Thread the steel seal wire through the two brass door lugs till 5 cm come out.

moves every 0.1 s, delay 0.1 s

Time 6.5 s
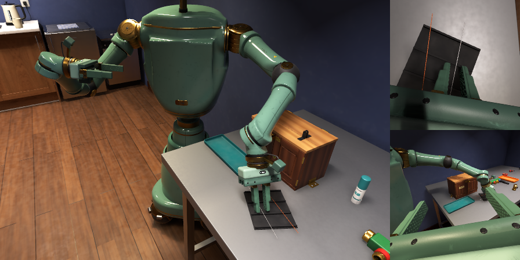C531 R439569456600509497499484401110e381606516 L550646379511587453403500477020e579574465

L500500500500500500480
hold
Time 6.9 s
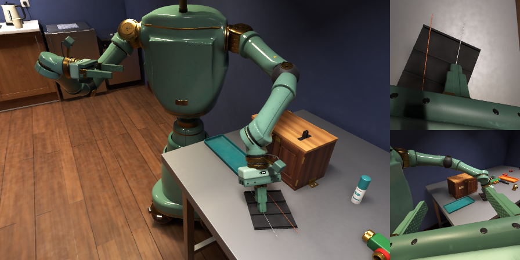C531 R439569456600509497499484401110e381606516 L550646379511587453403500477000e579574465

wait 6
L500499501
hold
hold
L500499500
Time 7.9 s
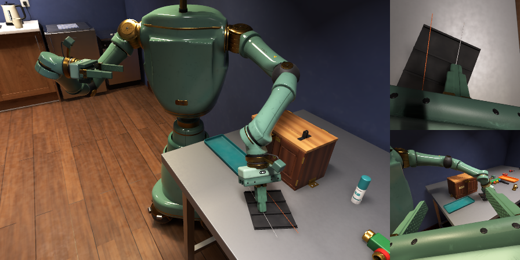C531 R439569456600509497499484401110e381606516 L550646379511587453403500477000e579574465

L500493501
L500483502
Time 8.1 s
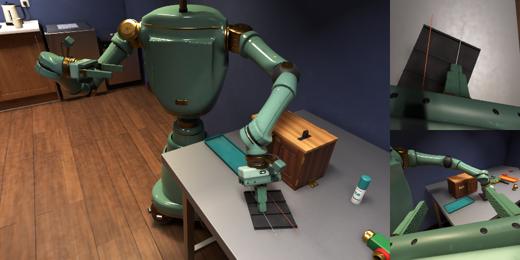C531 R439569456600509497499484401110e381606516 L550646379511587453403500477000e579574465

L501473507501499499500
L502464513501497497500e511474501
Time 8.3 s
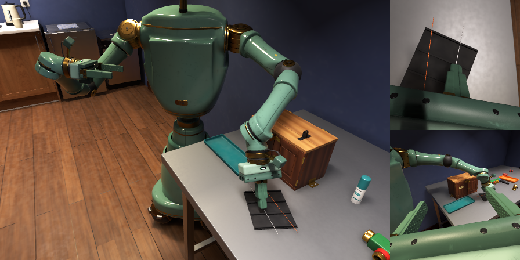C531 R439569456600509497499484401110e381606516 L550641380511587453403500477000e580573465

L502459522502495495500
L503459533503493493500
